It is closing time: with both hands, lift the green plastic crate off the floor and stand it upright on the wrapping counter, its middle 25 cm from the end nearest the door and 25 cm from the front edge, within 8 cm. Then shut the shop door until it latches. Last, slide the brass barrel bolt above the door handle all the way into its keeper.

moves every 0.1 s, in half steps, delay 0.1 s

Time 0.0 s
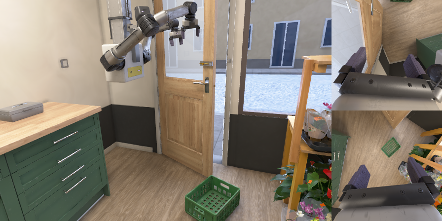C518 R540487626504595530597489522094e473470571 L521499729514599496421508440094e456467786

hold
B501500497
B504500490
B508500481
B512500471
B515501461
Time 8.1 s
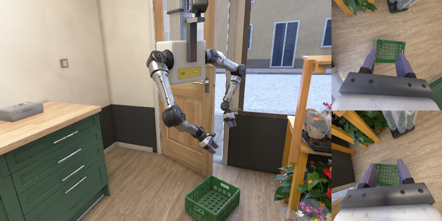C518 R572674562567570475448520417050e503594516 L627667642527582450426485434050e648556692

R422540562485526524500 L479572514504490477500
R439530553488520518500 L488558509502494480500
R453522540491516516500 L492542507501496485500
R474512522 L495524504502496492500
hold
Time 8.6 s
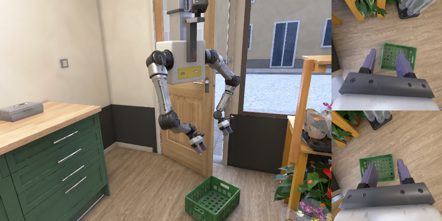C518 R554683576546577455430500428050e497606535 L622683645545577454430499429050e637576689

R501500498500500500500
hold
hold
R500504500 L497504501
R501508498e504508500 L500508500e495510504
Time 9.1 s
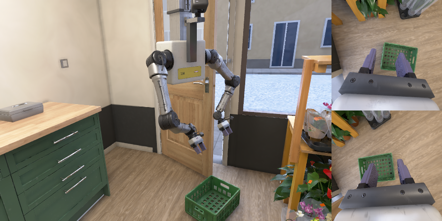C518 R554683576546577455430500429050e497607536 L622683645546577455430500429050e636577688

R500514500e504516497 L500514500e497516505
R500520500e501524498 L500520500e501522503
R500528500e500530500 L500528500e500528500
R500534500e500534500 L500534500e500534500
R500538500e501538503 L500538500e500540500
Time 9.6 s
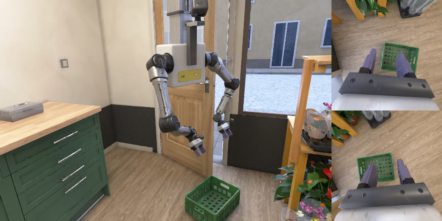C518 R554689576546577455430500429050e497612536 L622689645546577455430500429050e635582689

R500544500e501542503 L500544500e498544499
R500550500e502544505 L500550500e495548497
R500546500e502542505 L500548500e496546498
R500542500e501540503 L500542500e498542499
R500540500e501540503 L500540500e500540500
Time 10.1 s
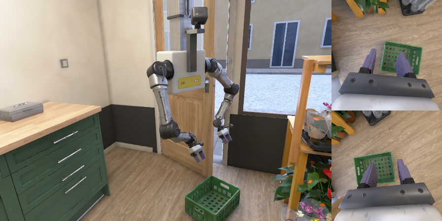C518 R554702576546577455430500429050e498623537 L622702645546577455430500429050e635594688

R500538500e500540500 L498538499e500540500
R500538500e500540500 L498538499e500540500
R500538500e500540500 L500538500e502538501
R500540500e502540501 L502540501e500540500
R500538500e500540500 L500538500e500540500
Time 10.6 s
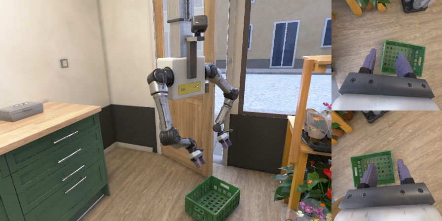C518 R554713576546577455430500429050e497634537 L622713645546577455430500429050e635605688

R500540500e500540500 L500540500e500540500
R500540500e502540501 L499540502e500540500
R500538500e502540501 L500538500e500540500
R500536500e500540500 L500536500e500538500
R500538500e500540500 L500538500e500538500
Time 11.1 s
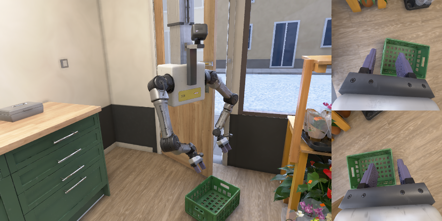C518 R554724576546577455430500429050e498645537 L622724645546577455430500429050e635616688

R500538500e500540500 L500538500e500540500
R500542500e501542503 L500542500e498542499
R500542500e501542503 L500542500e498542499
R500540500e502540501 L500540500e500540500
R500538500e500540500 L500538500e500538500
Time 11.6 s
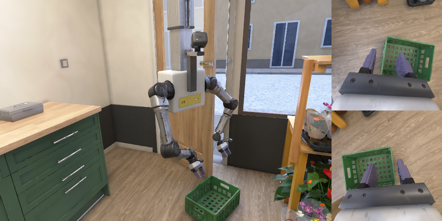C518 R554735576546577455430500429050e498656537 L622735645546577455430500429050e635627688

R500538500e500540500 L500538500e500540500
R500538500e500540500 L500538500e500540500
R500538500e500540500 L500538500e500540500
R500542500e501540503 L500542500e500542500
R500540500e502540501 L500540500e500540500
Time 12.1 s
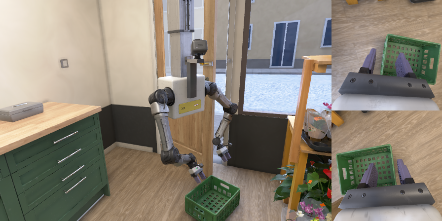C518 R554746576546577455430500429050e497667537 L622746645546577455430500429050e635638688

R500538500e500540500 L500538500e500538500
R500538500e500540500 L500538500e500540500
R500542500e501542503 L500542500e498542499
R500538500e500540500 L500538500e500540500
R500538500e500540500 L500538500e500538500
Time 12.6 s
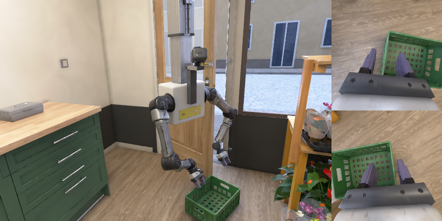C518 R554757576546577455430500429050e498678537 L622757645546577455430500429050e635649688

R500538500e500540500 L500538500e500538500
R500540500e502540501 L500540500e500542500
R500542500e502542501 L500542500e500542500
R500540500e500542500 L500540500e500542500
R500540500e500542500 L500540500e500540500
